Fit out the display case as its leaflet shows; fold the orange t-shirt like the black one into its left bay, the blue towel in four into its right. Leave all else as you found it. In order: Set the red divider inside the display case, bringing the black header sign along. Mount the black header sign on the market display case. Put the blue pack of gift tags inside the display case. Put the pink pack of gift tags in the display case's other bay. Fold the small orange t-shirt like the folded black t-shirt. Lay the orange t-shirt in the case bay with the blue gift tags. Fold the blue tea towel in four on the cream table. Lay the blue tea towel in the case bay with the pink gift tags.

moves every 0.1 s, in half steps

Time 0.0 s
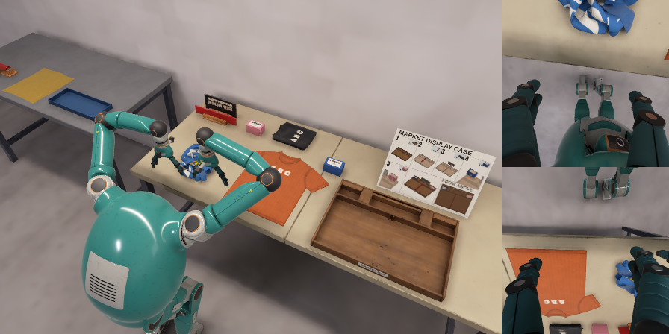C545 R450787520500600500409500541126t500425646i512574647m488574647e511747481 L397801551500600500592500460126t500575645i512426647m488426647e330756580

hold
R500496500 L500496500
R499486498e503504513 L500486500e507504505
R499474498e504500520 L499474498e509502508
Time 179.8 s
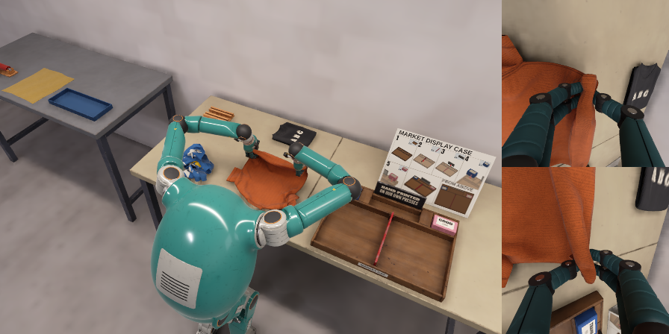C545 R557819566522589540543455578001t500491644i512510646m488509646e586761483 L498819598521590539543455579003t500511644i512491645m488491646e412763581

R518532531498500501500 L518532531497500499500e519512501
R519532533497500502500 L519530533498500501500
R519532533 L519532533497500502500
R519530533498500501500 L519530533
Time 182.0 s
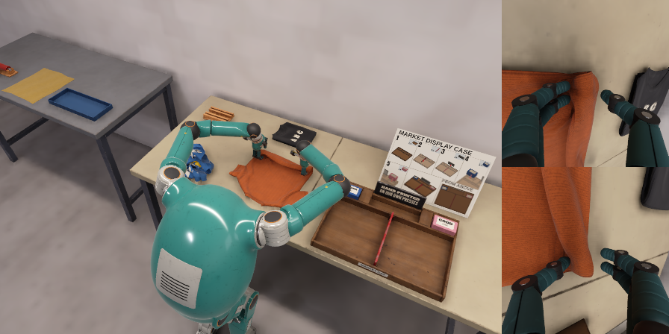C545 R566833583520591537543458580046t500468646i512531646m488531647e580770493 L507833615520591536543459580046t500532645i512469646m488469647e423771581

R503498505 L503498505
R504498507502500499500 L503498505
R504498507 L503498505502500499500
R503498505 L503496505
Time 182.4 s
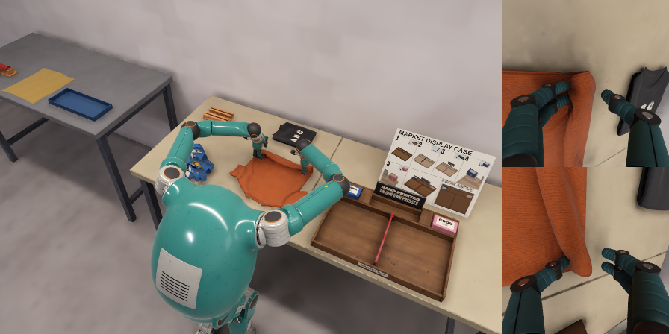C545 R567832584520590538543457579048t500467646i512532646m488532647e579770493 L508832616520590538543457579047t500532645i512468646m488468647e424771581

R503496505 L503496505
R503496505502500499500 L503498505
R503498505 L503498505502500499500
hold
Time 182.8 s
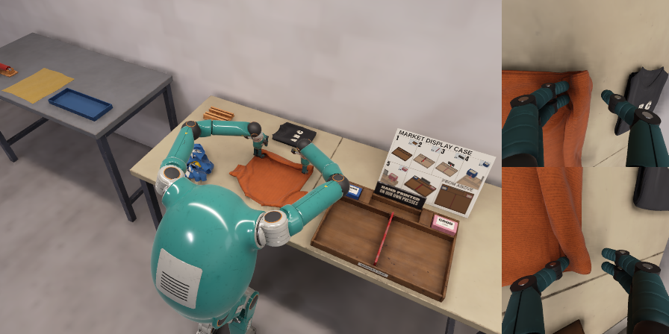C545 R567832585521590538543456579048t500467646i512532646m488532647e579770494 L509832617521590538543456579047t500532645i512468646m488468647e424770581

hold
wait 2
R505500509503500498500 L506500510503500498500
R510500517505500497500 L511500519505500497500
R512500521507500496500 L513502523507502496500
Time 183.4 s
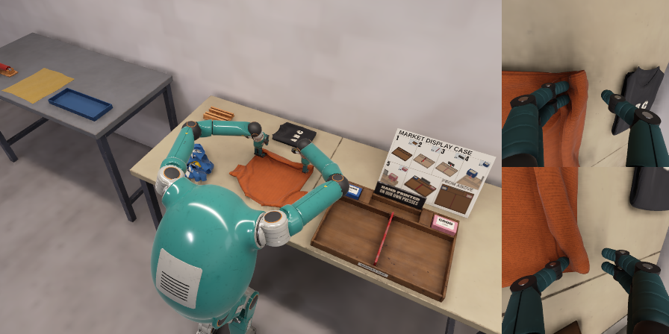C545 R568832587522589540542454578048t500467646i512532646m488532647e579770494 L510832619522589540542454578047t500532645i512468646m488468647e425771581

R513500523507500496500 L512500521507502496500
R513500523507500496500 L512500521507500496500
R510498522507500496500 L512500521507500496500
R512498521507500496500 L513500523507500496500
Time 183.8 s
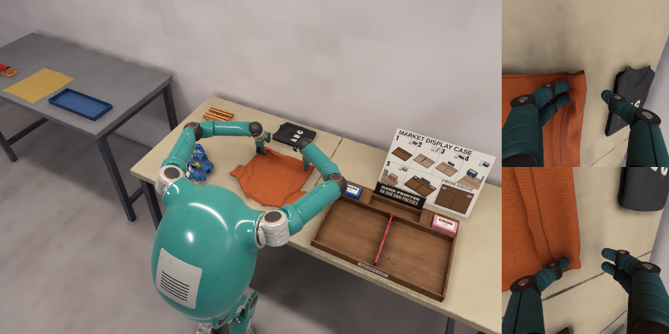C545 R571831592524586545541449576048t500467646i512532646m488532647e577771496 L512832624525586544542449575047t500532645i512468646m488468647e426772581

R512500521509500495500 L513498523509500495500
R512500521509500495500 L512498521509500495500
R510498522509500495500 L512500521509500495500
R511498524509500495500 L512498521509500495500
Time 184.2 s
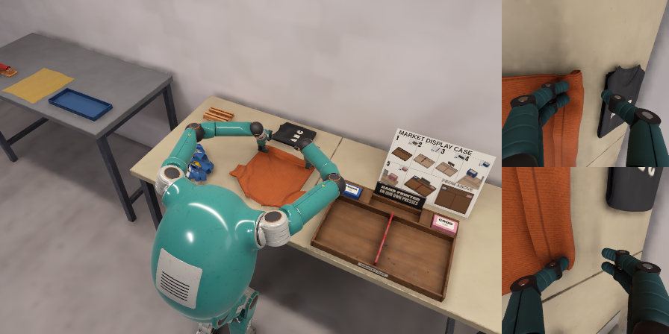C545 R574831597527582550539443572048t500467646i512532646m488532647e576773497 L515831629527582550540443572047t500532645i512468646m488468647e428773580

R512498521509500495500e496498505 L512498521507500496500
R507498512 L507500512505500497500
hold
R500500500 L500498500
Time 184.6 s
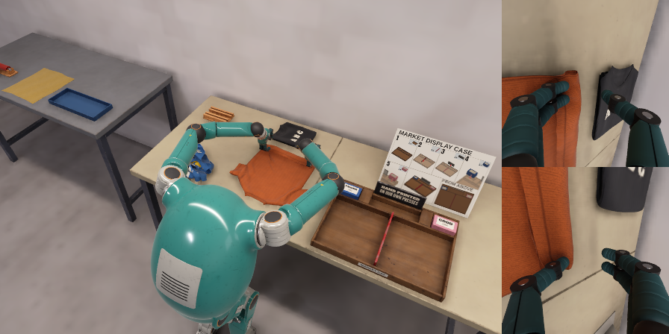C545 R575831600529580553538440570048t500467646i512532646m488532647e575773498 L517831632529580553539440570047t500532645i512468646m488468647e429774580

hold
hold
hold
R490478490495500503500t500508500i500493500m500492500 L496478489493500504500t500493500i500507500m500508500
R479460480488500507500t500512500i500488500m500488500 L491458473488500507500t500489500i500512500m500512500
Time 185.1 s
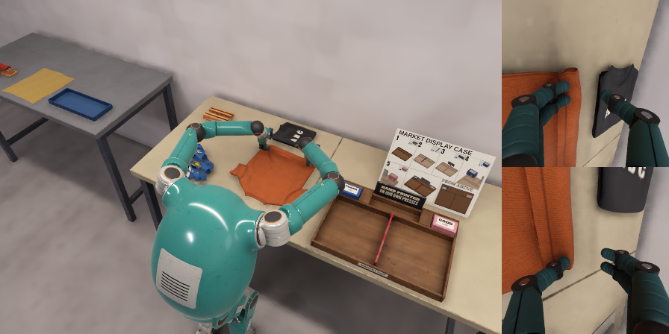C545 R574830599528581551539441571045t500468646i512531646m488531647e576772498 L516829631528581551539442571045t500531645i512469647m488470647e429773580

R473464474484500512500t500512500i500488500m500488500 L489464465483500510500t500488500i500512500m500512500
R470488471479500512500t500511500i500488500m500488500 L489488460479500512500t500489500i500512500m500511500
R469498470477500513500t500503499i500498500m500497499 L491498459477498513500t500497499i500502499m500503499
R465500467476500514500t500507498i500496499m500495498 L490502458476498514500t500498500i500502500m500503500e511486496
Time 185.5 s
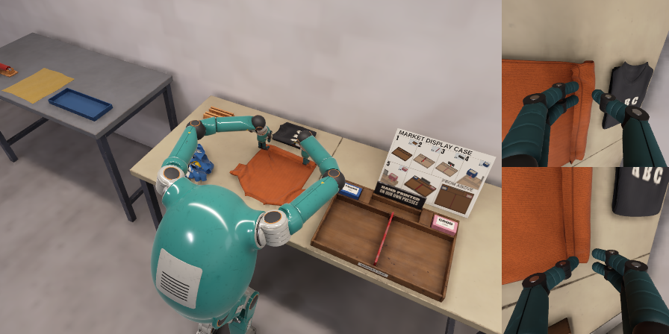C545 R567825591520591537543458579019t500482645i512518647m488517646e575768498 L514825621520591537543458580019t500519645i512482646m488483646e430769580

R463500464476502514500t500501500i500499500m500499500 L489500456476500514500t500499500i500501500m500502500
R462504462477502513500t500504499i500497499m500497499 L488502454477500513500t500495499i500504499m500505499
R458508459477500513500t500505499i500495499m500495499e494492506 L487506452477500513500t500501500i500500501m500501500
R455510457476500514500t500500501i500500501m500500501 L487508450476500514500t500497499i500502499m500503499
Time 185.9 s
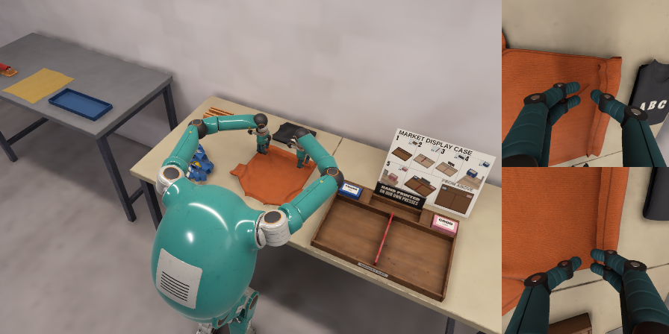C545 R558826582511597521547476585010t500487644i512515646m488514645e574767499 L511826610511597520546477585015t500517645i512483646m488485646e432767579

R454510455476500514500t500502500i500499500m500499500 L487512445476500514500t500500501i500502501m500500501
R455514454477500513500t500499501i500501501m500501501 L487514445477500513500t500499500i500502500m500501500
R472508472485500506500t500498500i500499500 L493508467486500508500t500496499i500504499m500504499
Rt500498501 L498504488t500500501i500501500m500499500
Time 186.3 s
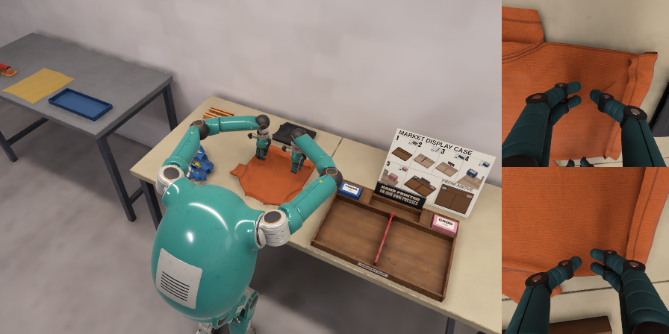C545 R551828574504600508548491587012t500485645i512515646m488515646e573767500 L509828601504600507548491587010t500514644i512486646m488487646e434768579

R500500500 Lm500499500
R500500500 Li500499501
B501500500
B510500500
L501500502 B524500500
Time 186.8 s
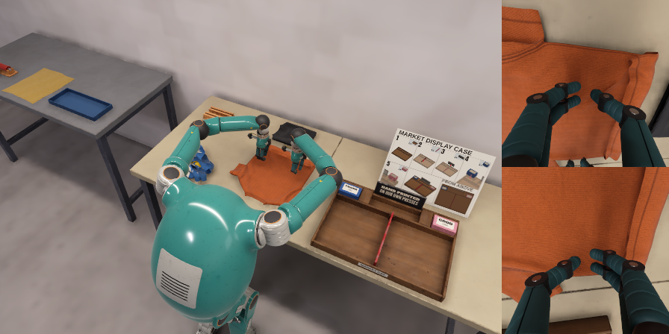C545 R551828575504600508548491587013t500484646i512514646m488515647e574767502 L509828601504600507548491588013t500516646i512485647m488486646e435768580

B537500500
B541500499
B534500499
B518500500
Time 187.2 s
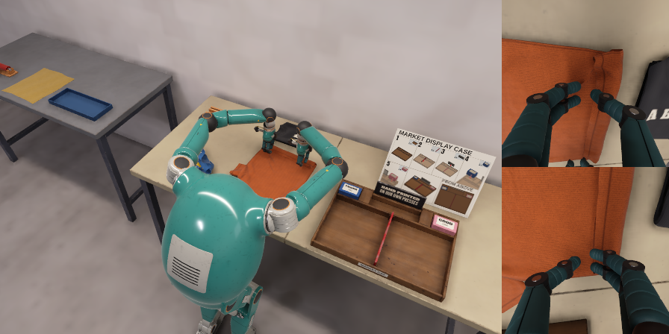C545 R560829590504600507548492587013t500484646i512514646m488515647e581767515 L518829617504600507548492587013t500516646i512485647m488486646e443768594

hold
hold
hold
hold
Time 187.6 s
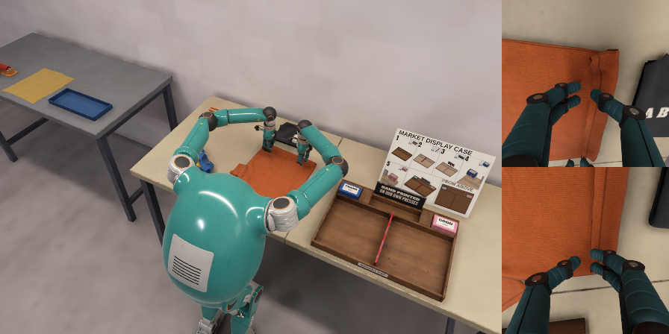C545 R559828590504600508548491587013t500484646i512514646m488515647e582767516 L518828616504600508548491587013t500516646i512485647m488486646e443768594

hold
hold
hold
hold
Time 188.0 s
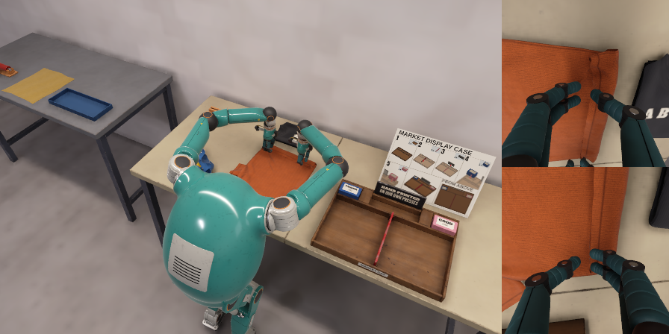C545 R559828590504600508548491587013t500484646i512514646m488515647e582767516 L518828617504600507548491587013t500516646i512485647m488486646e443768594

hold
R501508502 L502508503
R502516503 L504516507
R502520503 L505522509
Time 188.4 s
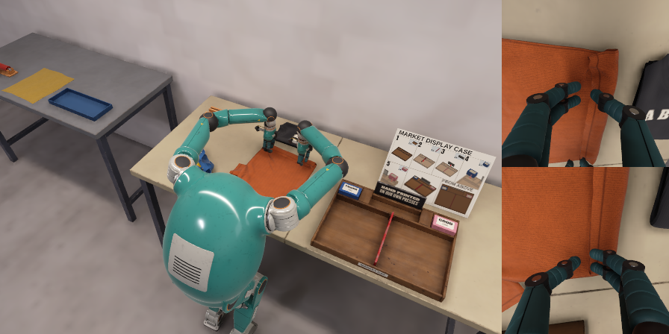C545 R560830591504600508548491587013t500484646i512514646m488515647e581768517 L518830617504600507548492588013t500516646i512485647m488486646e444769594

R499520503 L504522507
R498520501 L502522503
R500522500 L500520500
R501522502 L500520500
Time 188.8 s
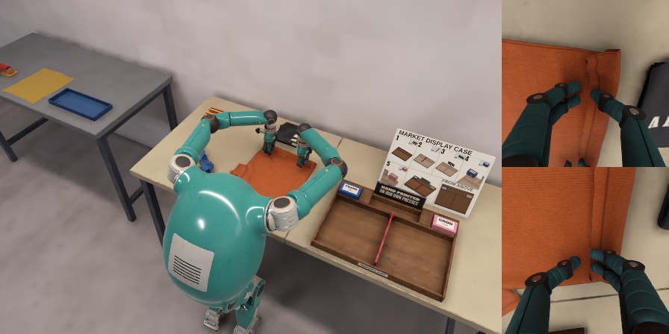C545 R560834591504600508548491587013t500484646i512514646m488515647e581771517 L519834619504600507548491587013t500516646i512485647m488486646e445771594

R500522500 L500520500
L500514500
hold
Rt500499500
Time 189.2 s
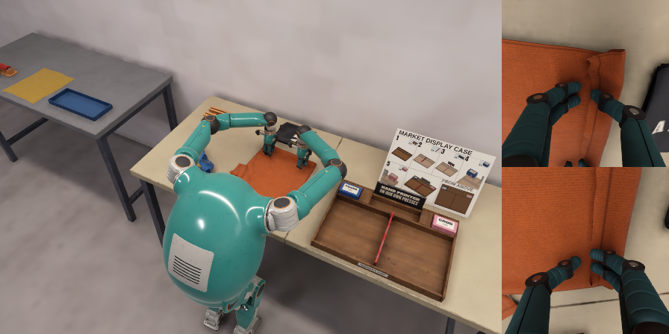C545 R560837591504600508548491587012t500485645i512514646m488515647e581772517 L519837618504600508548491587013t500516646i512486647m488486646e445773594

hold
Lt500499499i500499500
Lm500499501
R503504501t500496500i500503500m500503500 L501504502t500502499i500496500m500496501
R504504502498500501500t500495500 L502504503498500501500t500503500
R503504505497500502500t500493501i500507501m500506501 L503504505t500506500i500493500m500493500
R503504505t500493501i500507501m500506501 L503504505498500501500t500506500i500493500m500493500
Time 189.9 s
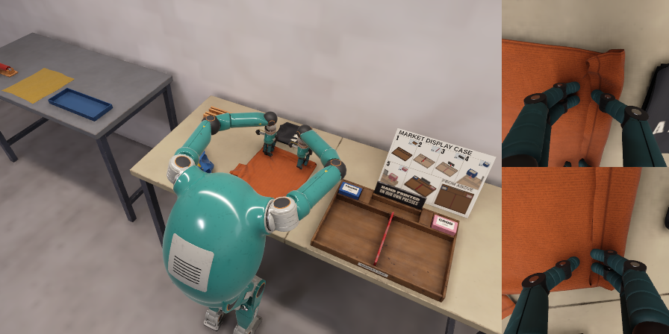C545 R560837591504600507548492587017t500482645i512516646m488516646e580772518 L519837619504600507548492588017t500518645i512483646m488484646e446773594

R503504505498500501500t500491501i500509501m500509501 L503502505498500501500t500507500i500491500m500491500
R503504505t500491501i500508501 L503502505498500501500t500506500i500492501m500491501
R503504505498500501500t500490501i500510501m500509500 L503502505498500501500t500507500i500491501m500490501
R503502505497500502500t500491501m500508500 L503502505t500506500m500492501
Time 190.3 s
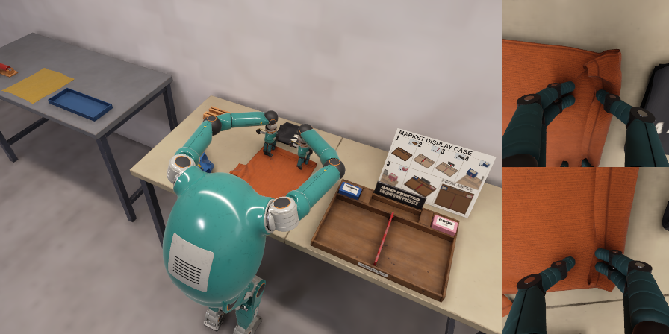C545 R561837592503600506548493587029t500476645i512522646m488522647e579772519 L519837620503600506548493588030t500524645i512477646m488477646e447773593

R502502503t500490501i500510501m500509500 L503504505498500501500t500507501i500491501m500490501
R502502503i500508500m500507500 L502504503t500503501
R502502503t500491500i500509500m500508500 L502504503499500503500i500492501m500491501
R503502505498500501500 L502504503i500496501m500496501
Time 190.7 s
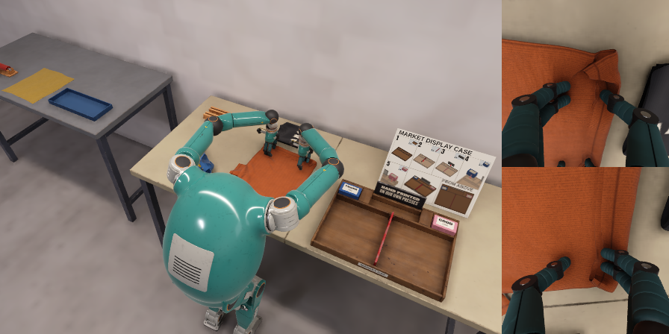C545 R561837593502600505548495587046t500468645i512532647m488531646e578773519 L520837621502600504548495588044t500530646i512470646m488470646e449773593

R503502505t500492500i500507500m500506500 L503504505i500496501m500496501
R501502506t500496500i500503500m500503500 L503504505t500501500i500499500m500499500
R503502505t500496500i500503500m500503500 L503504505498500501500t500504500i500499500m500499500
R503502505498500501500t500501500i500499500m500499500 L503504505
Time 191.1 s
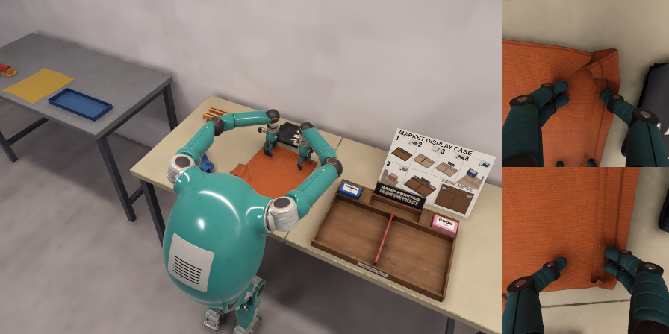C545 R562837595502600504548495588055t500464645i512535646m488536646e577773520 L521837622502600504548496588047t500531646i512467647m488467646e451773592

R503502505 L503504505t500506500i500497500m500497500
R503502505t500501500m500499500 L501504506t500506500m500496500
R503502505t500497500i500503500m500502500 L501504506t500508500i500495500m500494500
R503500505m500503500 L503504505t500505500i500495500m500494500
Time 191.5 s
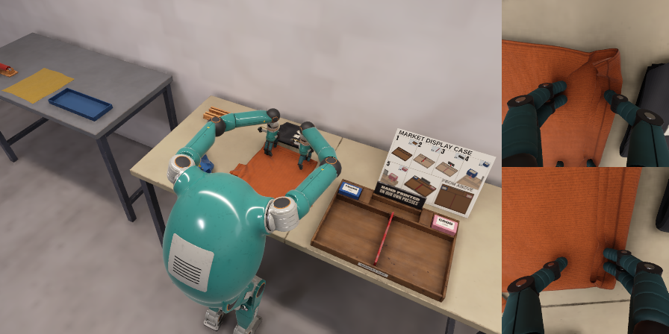C545 R562837595502600504548496588053t500464645i512534646m488535646e576773521 L521837623502600503548496588056t500538645i512464646m488464646e452773591

Rt500496500i500504500 L503504505t500502500
R501502502i500504501m500503501 Lt500499500i500497500
Rm500503501
Ri500503501 Lm500499501
Rt500498501 Lt500496499i500503500m500503500
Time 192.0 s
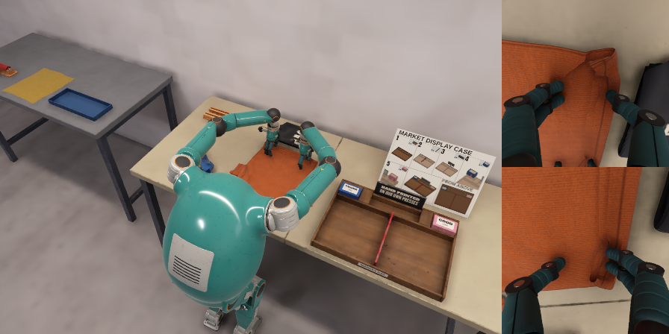C545 R562837596502600504548496588059t500462645i512537647m488538647e576773522 L521837624502600503548496588061t500539646i512461646m488461646e453773591

R501502502t500496501i500505500m500504500 Lt500494499i500505500m500505500
R502502503498500501500t500496501i500505500m500505500 L501504502t500497500i500503500m500503500
R502502503t500494500i500507500m500507500 L502504503500500500500t500503500i500499500m500498500
R502502503t500493500i500507500m500506500 L502504503t500507501i500495501m500495501
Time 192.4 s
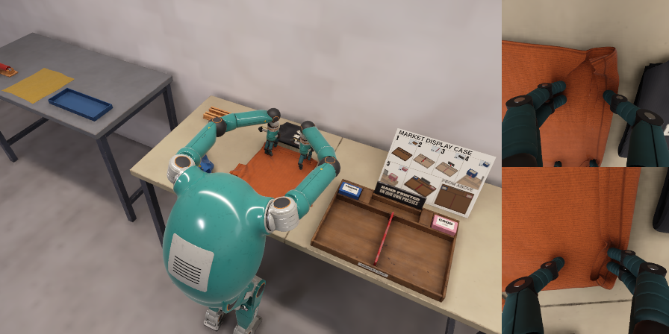C545 R563837596501600503548497588064t500459646i512541647m488541647e575773522 L522837624501600503548497588055t500536645i512463646m488464646e453773591

R503502505t500492500i500508500m500507500 L503504505t500505501i500497501m500496501
R503502505t500492500i500507500m500506500 L503504505498500501500t500506501i500494501m500493501
R501502506498500501500t500491499i500507499m500506499 L502504503t500503500i500494500m500494500
R501502506t500492499i500506499m500501500 L502504503t500504500i500492500m500492500
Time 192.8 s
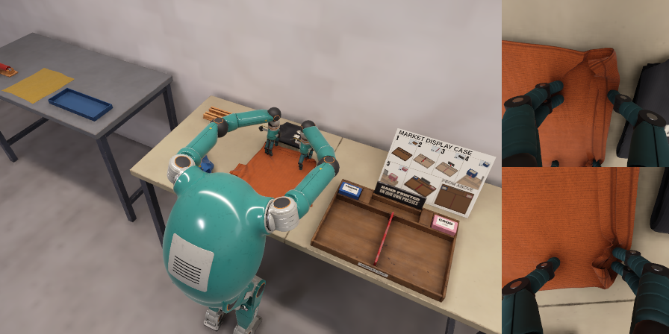C545 R563837597501600503548497588077t500453646i512548647m488547647e574773523 L522837625501600502548498588065t500542646i512460647m488460647e455774590

R503502505t500492499i500506499m500502500 L500504504t500504500i500492500m500492500
R503500505i500501500 L502504503t500504500i500492500m500492500
R503500505t500494500i500500501m500503500 L502504503t500504500i500492500m500492500
R503500505t500496500 L502504503
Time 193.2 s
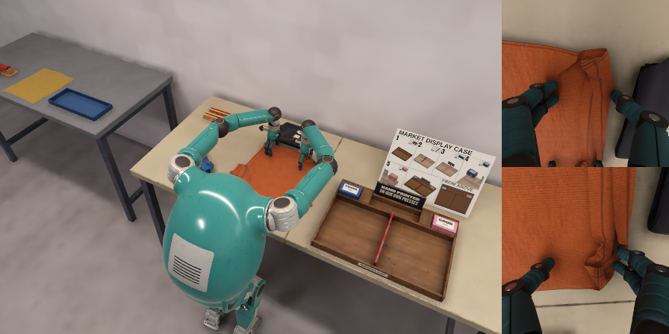C545 R564837598501600502548498588090t500444645i512552646m488550647e573773524 L522837625501600502548498588079t500547646i512451647m488451647e456774590

R503502505498500501500t500496500i500501500m500504500 L502504503500500500500t500504500i500494500m500494500
R503502505 L502504503
R503500505t500496500i500504500m500505500 L502504503t500504500i500496500m500495500
R503500505t500498500i500504500 L502504503m500497500
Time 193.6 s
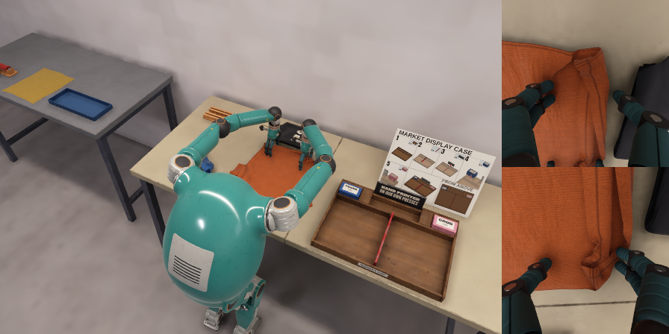C545 R564837600500600501548499588096t500440645i512553646m488554647e571774525 L523837626501600501548499588088t500551646i512446647m488446646e458774589

R503500505i500505500m500503500 L502504503t500503500i500497500m500496500
R503502505t500501501m500503500 L502504503500500500500m500498500
Rt500500501i500503500m500504500 L502504503t500503500i500497500m500497500
R502500503t500499500i500503500m500504500 L503504505
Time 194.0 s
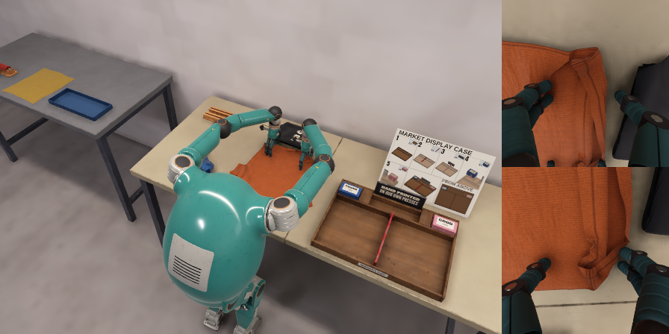C545 R565837600500600501548499588102t500439645i512558647m488558647e570774526 L523837627500600501548499588093t500553646i512443646m488443646e459774588

R503500505t500499500i500503500m500504500 Lt500504500i500497500m500497500
R504502507t500497500i500504500m500504500 L502502503
Rt500497500 L503502505i500499500m500499500
R502500503499500498500
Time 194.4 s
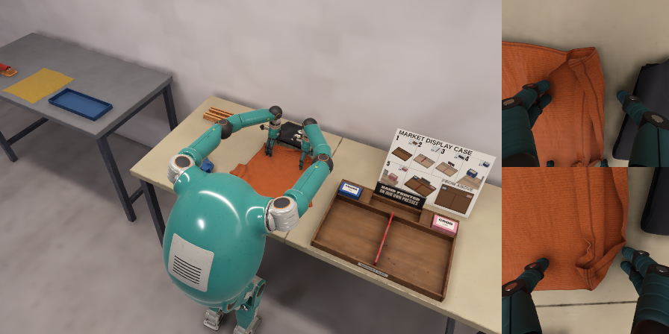C545 R565837601500600501548499588109t500436645i512562647m488562647e569774527 L523837628500600501548499588099t500557646i512441646m488441646e460774587

Rt500499500 Lt500501499i500502500m500501500
Lm500502500
Li500503500m500503500
Li500503500m500503500
Li500503500m500503500
Rt500501501
Li500503501m500503501
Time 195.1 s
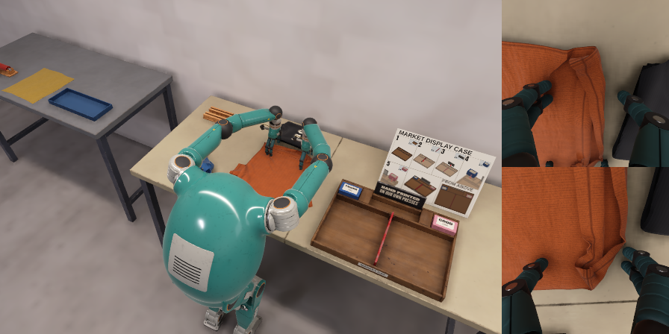C545 R566837602501600501548499588110t500435646i512562647m488563647e568774527 L524837628500600501548499588097t500557645i512443646m488443646e461774587

hold
Rt500503500i500498500m500498500 Lt500499501i500505501m500505501
R500496500t500512500i500489500m500490500 L500496500t500496500i500506500m500506500
R500488500502500499500i500488500m500489500 L500488500503500498500t500495500
R500482500504500500500t500510500i500488500m500489500 L500484500505500497500i500505500m500505500
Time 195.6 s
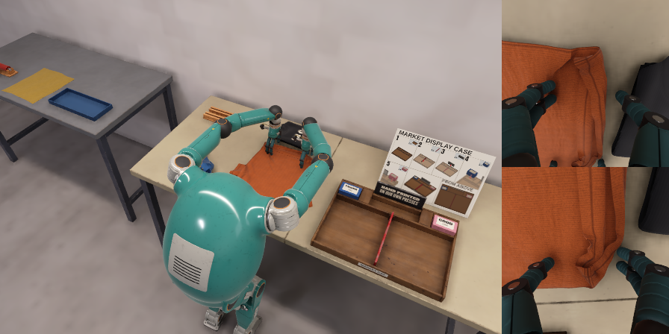C545 R565835602501600502548498588090t500445646i512552647m488553647e569773527 L524836628501600502548498588088t500554645i512449646m488449646e459773588

R499482498506500499500t500505500i500495500m500496500 L499482498505500497500i500504500m500504500
R501486497505500497500t500504500i500497500m500496500 L498484497503500498500t500498500
R500488500t500495500i500498500m500499500 L497486499503500498500t500497500
R502490499503500498500t500499500i500494500m500494500 L497490499503500498500t500500501
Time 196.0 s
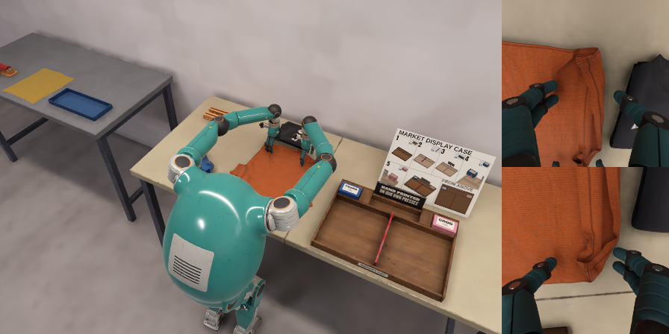C545 R566832601503600505548494588085t500447646i512548647m488549647e571771525 L523832627503600505548494588082t500551645i512452646m488452646e456771590

R501492497505500497500t500503499i500497500m500496500 L495492499505500497500t500497500i500504500m500504500
R502494496505500497500t500513499i500490500m500488500 L492492498505500497500t500495500i500506500m500506500
R504494495505500497500t500513500i500488500m500488500e515488487 L490494499505500497500t500488500i500512500m500512500
R504496495507500496500t500510500i500488500m500488500 L487496501507500496500t500489500i500512500m500512500
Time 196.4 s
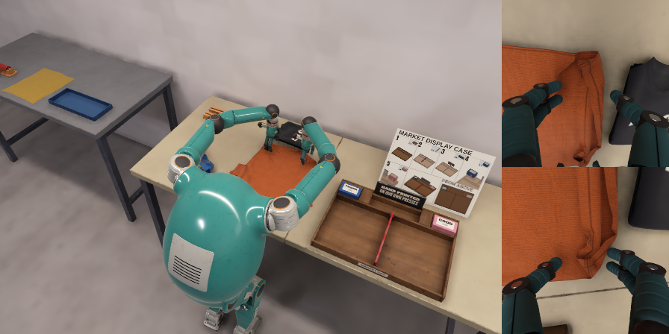C545 R566831601505600509548490587066t500456645i512539647m488540647e575770523 L522831627505599509547490587071t500546646i512458646m488458646e451770592

R506496494508498498500t500506500i500495500m500495500 L484496500507500496500t500491500i500511500m500511500
R507496492506498499500t500505500i500496500m500495500 L481496499505500497500t500490500i500505500m500505500
R509496492505500497500t500505500 L482496501505500497500t500496500i500504500m500504500
R508498493507500496500t500505500 L480498502507500496500t500495500
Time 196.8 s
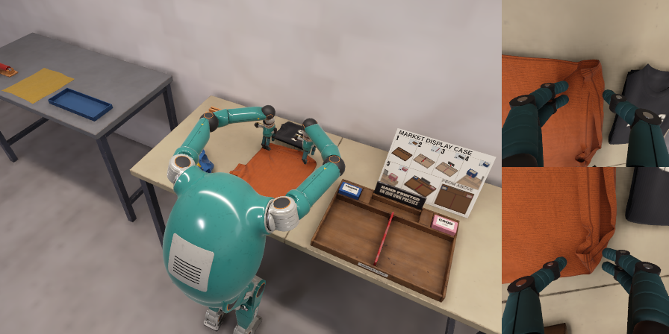C545 R568830599507599514547485587052t500463646i512533647m488533647e579769519 L518830627507599514547484587050t500535646i512467647m488467647e444769594

R508500493507500496500t500501500 L482500501507500496500i500503500m500503500
R506500494505500497500t500504499i500496499m500496499 L484500500505500497500t500498500i500501500m500501500
R506502494505500497500t500501500i500499500m500499500 L487500501505502497500
R506506494505500497500t500505499i500497499m500497499 L488506500505500497500
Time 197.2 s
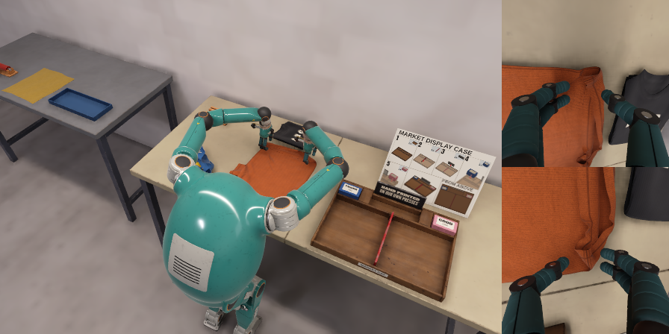C545 R569830598510598519546479586046t500467645i512530646m488530647e582768516 L514830628510598520547478585046t500533646i512469647m488469647e437769596

R505510493505500497500t500501500i500501500m500501500 L488512500505500497500
R504514495505500497500 L491514501505500497500
R502516496505500497500 L494514501503500498500
R502516499 L497516499
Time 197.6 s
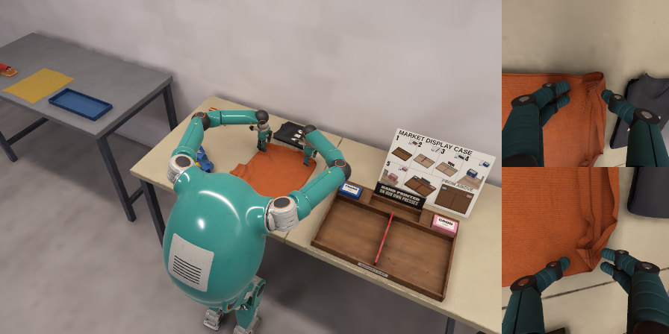C545 R570833597512597523546474585045t500468645i512531646m488530646e584770514 L513833628512597523547474585046t500533646i512469647m488469647e434770597

R502516499 L500516500
R500510500 L500512500
hold
hold
hold
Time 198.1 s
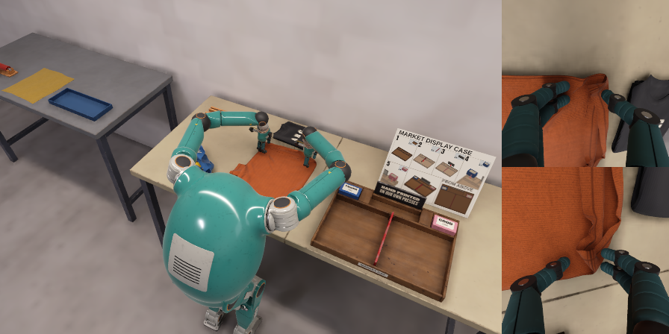C545 R570835597512597523546474585045t500468645i512531646m488530646e584771513 L513835628512597523547475585046t500533646i512469647m488469647e434771597

Rt500501500m500499500 L501500502t500498500i500501500m500501500
R501502502t500504500i500497500m500497500 L502500503t500495499i500504500m500504500
R500502504t500500501i500500501m500500501 L503502505t500499500i500501500m500501500
Rt500503500i500497500m500497500 L503502505t500496499i500503499m500503499
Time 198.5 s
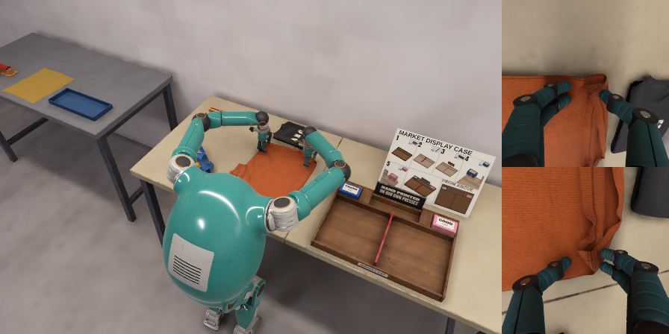C545 R570835597512597523546474585042t500470645i512529646m488529647e584771514 L513835628512597523546475585041t500530645i512471647m488471647e434771596

R501502502t500503500i500497500m500497500 L502502503t500497500i500503500m500503500
R501502502t500505500i500495500m500494500 L502502503t500498500i500502500m500502500
R501502502t500505500i500495500m500495500 L503502505t500495499i500504500m500504500
R500502504t500505500i500495500m500495500 L503502505t500492498i500507499m500507499
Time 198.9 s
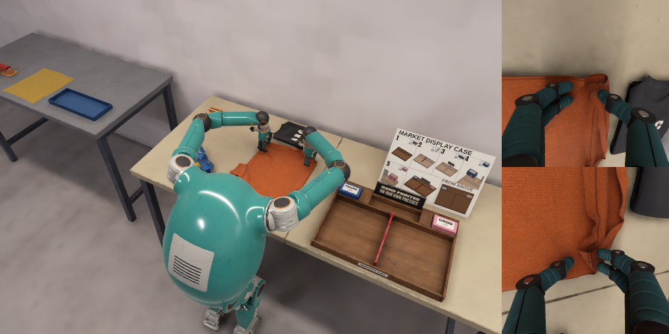C545 R570835598512597523546474585032t500475645i512525647m488524647e584771514 L513835629512597522547475585034t500526645i512475646m488474646e435771596

Rt500505500i500495500m500495500 L502500503t500492498
R501502502t500505500i500495500m500495500 L502500503t500493499i500506499m500506499
R501502502t500504500i500495500m500495500 L503500505t500495499i500505499m500505499
Rt500502500i500499500m500498500 L503502505t500496499i500504499m500505499
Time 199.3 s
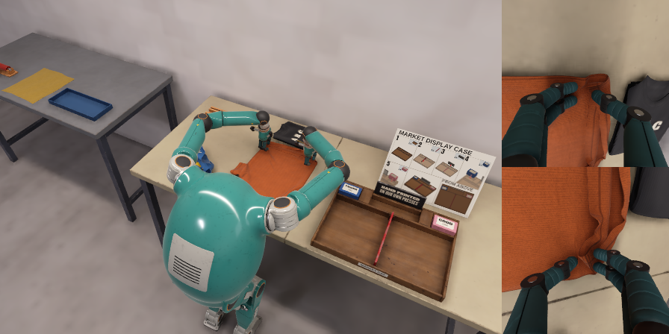C545 R571835598512597523546474585021t500480645i512519647m488518647e583771514 L514835630512597523546475585018t500517643i512482645m488481645e436772596

R499502503t500505499i500496499m500496499 L503502505t500496499i500504499m500504499
R502502503t500509497i500494498m500494498 L504502502t500497500i500503500m500503500
R502502503i500493498m500493498 L504502502i500503500m500503500
R501502502t500506498 L502502503502500499500t500498500i500503500
